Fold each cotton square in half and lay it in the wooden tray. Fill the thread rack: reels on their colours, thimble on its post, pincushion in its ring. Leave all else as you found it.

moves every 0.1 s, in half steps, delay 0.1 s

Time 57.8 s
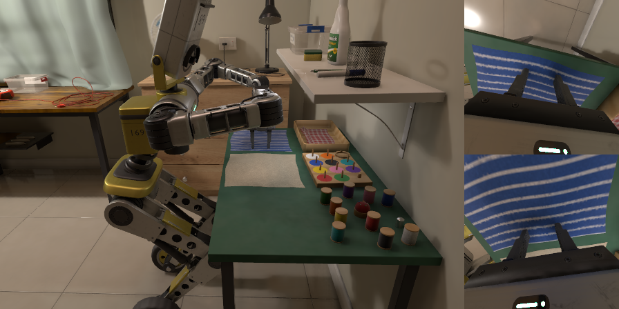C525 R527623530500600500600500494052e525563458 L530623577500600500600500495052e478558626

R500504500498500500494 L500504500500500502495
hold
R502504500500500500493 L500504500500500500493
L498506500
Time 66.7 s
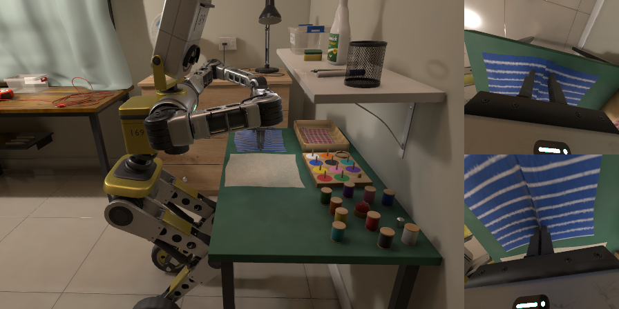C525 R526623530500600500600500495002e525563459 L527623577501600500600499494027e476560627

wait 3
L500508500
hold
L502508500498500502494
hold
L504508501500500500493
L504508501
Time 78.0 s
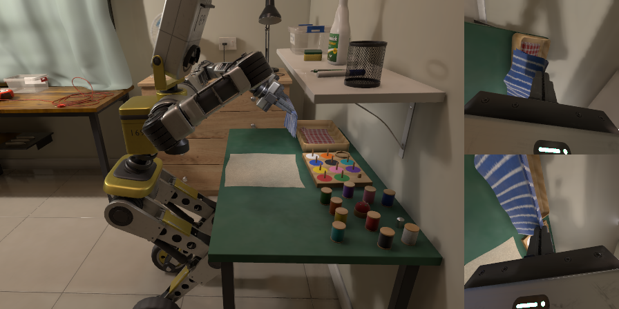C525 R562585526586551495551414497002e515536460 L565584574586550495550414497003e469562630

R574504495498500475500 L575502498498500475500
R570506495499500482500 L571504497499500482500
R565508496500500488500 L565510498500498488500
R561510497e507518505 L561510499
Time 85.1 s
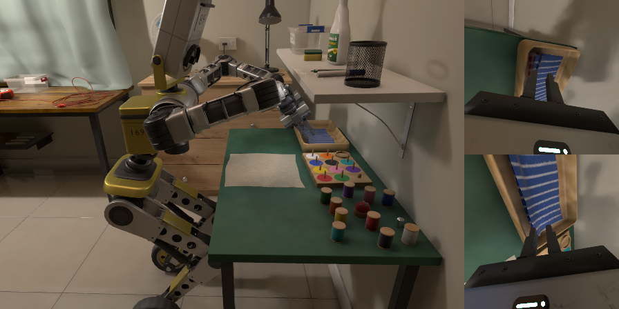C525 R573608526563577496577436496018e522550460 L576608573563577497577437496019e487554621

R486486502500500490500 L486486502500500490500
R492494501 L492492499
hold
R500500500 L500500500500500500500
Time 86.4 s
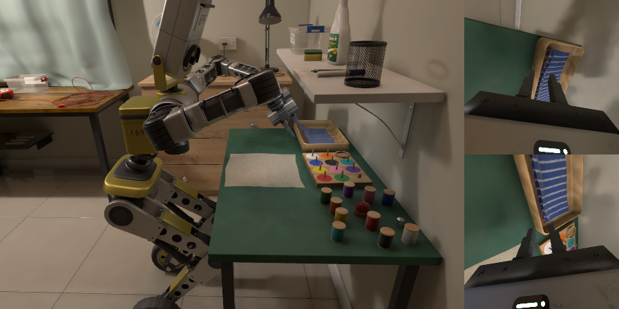C525 R559606523554584497584446496033e521546453 L561607570554584497584446496032e482553623

R442504457500500524504 L442506455500500524505
R452508442501502520500 L452508442501500520500
R458510431501502518504 L460510431501500518504
R461512425501500518500e494502424 L463512425501500518500
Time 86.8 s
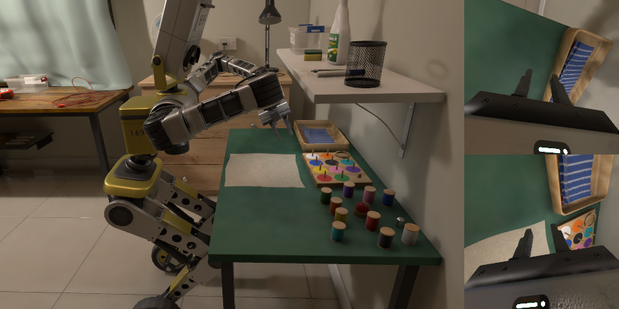C525 R546608510538593498592462495041e521546440 L548608558538593498592462495041e488548618

R463512423501500518505e488502421 L463510423499500518504
R463510423500500516500e484506423 L463510423500500516500e549470447
R464512421500500516504e482510422 L465512424501500516505e549472443
R464512421499500518500 L465512424501500516500e550480439
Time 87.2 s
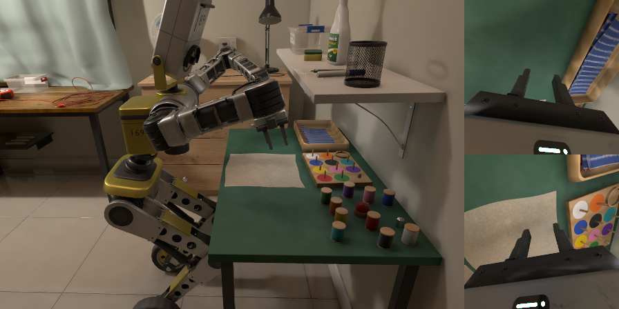C525 R538610496527596499596473495050e518548423 L541610543527596499596473495050e499541606

R463512423501500518504 L463512423500500516504e546486438
R463510423501500516500 L463510423500500516500e542488436
R463510423500500516504 L465510424500500516504e539490433
R465512428500500516500 L467512428500502516500
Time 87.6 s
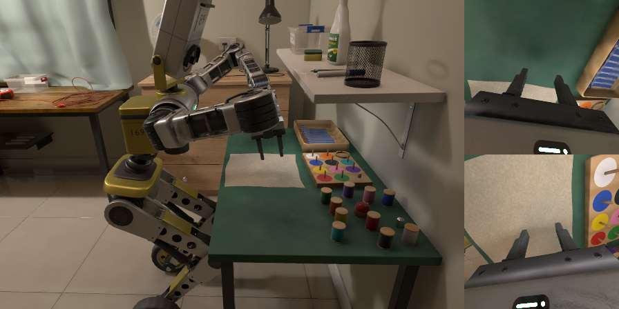C525 R530612478515599500599485495058e510551406 L533613526515599500599485495058e509539591

R468514434500500516500 L470514435500502516500
R474518445500500514500 L476516448500500512500
R482520459500500510500 L482520459501500508500
R492522474499500506500 L490524474499500506500
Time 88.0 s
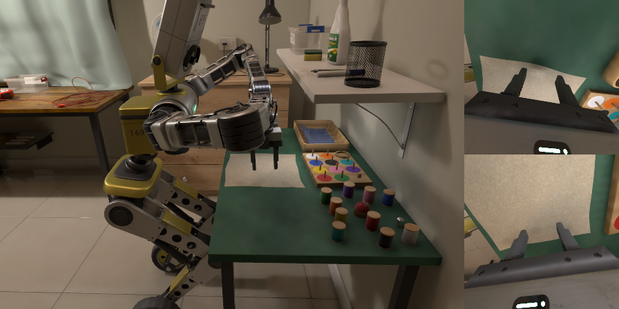C525 R524616465504600500600496495058e502556395 L527616513504600501600496494059e515540580

R496526485499500504503 L496526485499500506500
R499524492499500504500 L499524492
R501520492 L501520492500500502500
R501514496500500502500 L501514496
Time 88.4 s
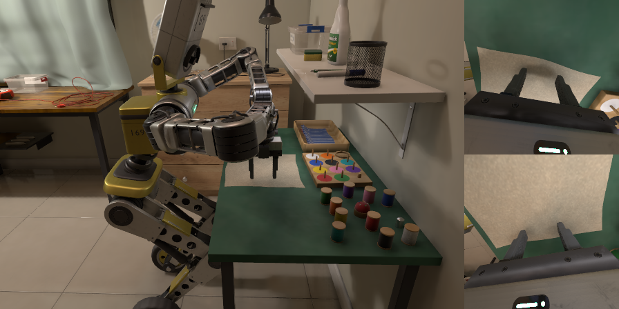C525 R523621462501600500600499495061e501559393 L526621509501600500600499494059e517543577

R500508498 L500508498
R500504500 L500504500
hold
hold
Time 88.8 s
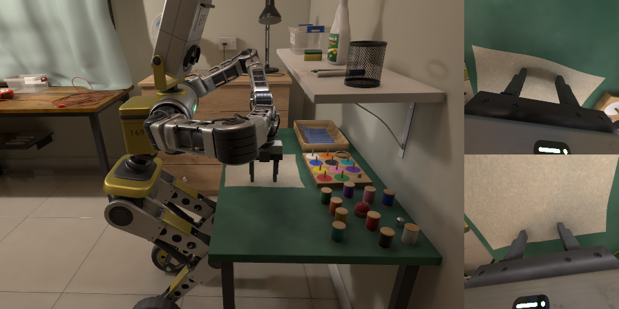C525 R523622461500600500600500495061e501560393 L526623509501600500600499494059e518544576

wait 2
R500504500 L500504500
R500506500
R500506500 L500504500
R500504500
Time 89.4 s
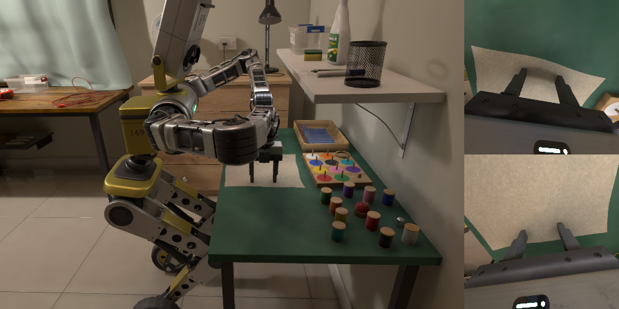C525 R523623461500600500600500495061e502560393 L526623509501600500600499494059e518544576

R500504500500500500497 L500506500
R500506500
hold
hold
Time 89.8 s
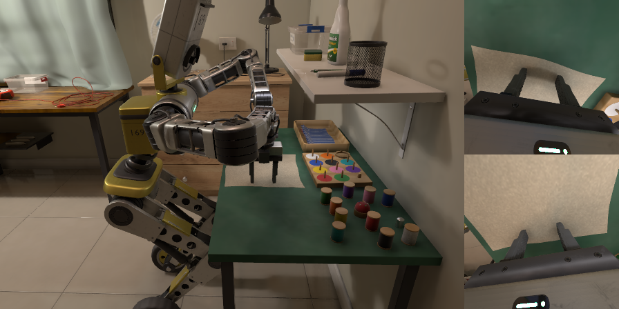C525 R523623462500600500600500495059e502560393 L526623509500600500600500494058e518544576

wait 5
R502506498500502500493 L500506500500500500494
hold
R500506500500500500500
hold
R500508500500500500494 L500506500500500500493
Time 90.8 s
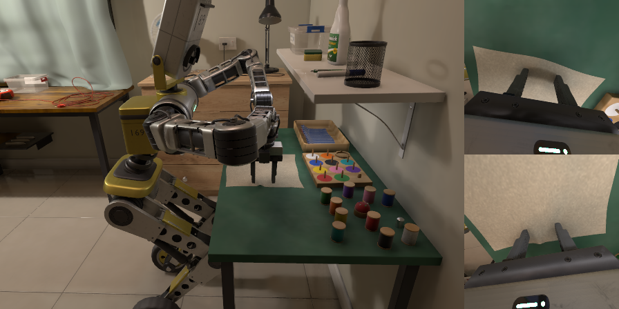C525 R523623462500600500600500495052e502560393 L526623509500600500600500494053e518544577

hold
R500506498
hold
R500506500500500500492 L500506500500500500493
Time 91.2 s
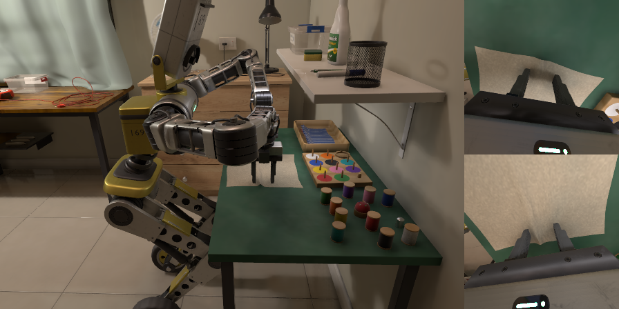C525 R523623462500600500600500495047e501560393 L526623509500600500600500494047e518544577

hold
hold
R502508498 L502508500
R502508498500500500494 L502508500500500500493
hold
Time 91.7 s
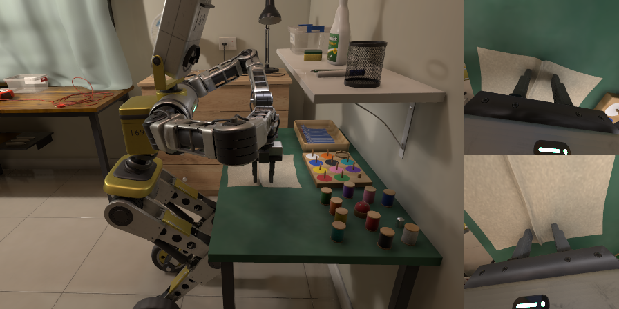C525 R523623461500600500600500495035e502560393 L526623509500600500600500494035e518544577

R500506500 L500506500
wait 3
R500506498500500500493 L502506500500500500494
hold
hold
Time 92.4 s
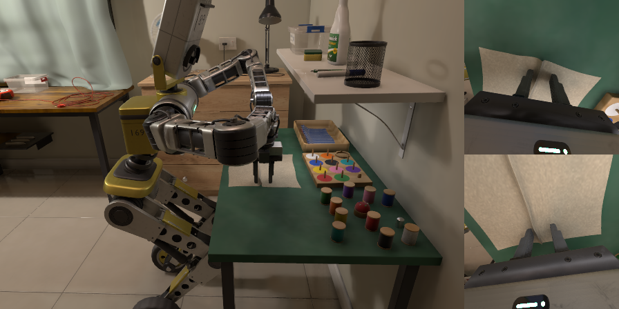C525 R523623461500600500600500495029e501560393 L526623509500600500600500494034e518544577

R502506500
hold
hold
hold
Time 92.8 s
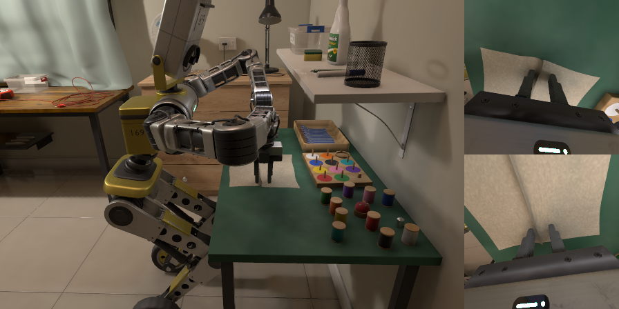C525 R523623461500600500600500495028e502560393 L526623509500600500600500494029e518544577

hold
R502506500500500500494 L500508500500500500493
hold
L500506502
hold
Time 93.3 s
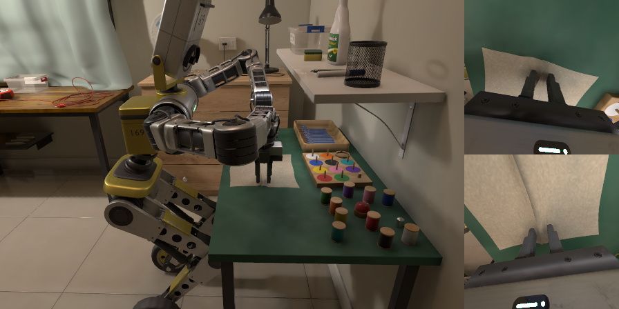C525 R523623462500600500600500495023e502560393 L526623509500600500600500495023e518544577

R500506500500500500492 L500506500502500500493
hold
hold
hold
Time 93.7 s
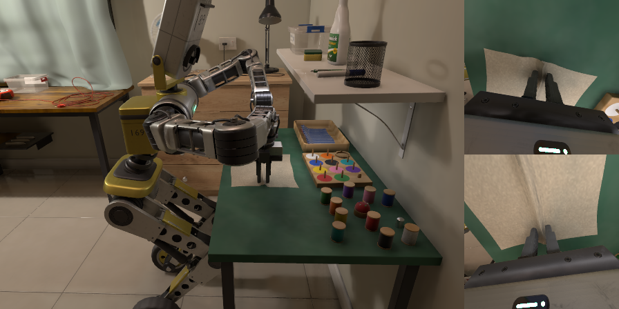C525 R523623462500600500600500495016e502560393 L526623509500600500600500495016e518544576

R500506498500500500496 L500506500500500500495
hold
hold
hold
R500506498500500500494 L502506502500500500494
